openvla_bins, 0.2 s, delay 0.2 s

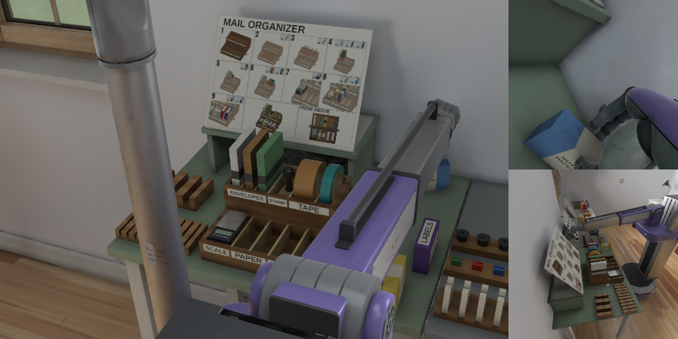R 451 -15 1754, 21 82 53, -7 -53 84, 25, tips 15 27 121, 24 67 123, 6 66 123, -8 30 74, -17 31 65. Base. Camera 1822, -7 -84 -54

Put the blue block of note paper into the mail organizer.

124 109 109 129 126 127 27 128 128 128 128 128 128 128 128 128 128 127 126 128 129 127 128 128 128
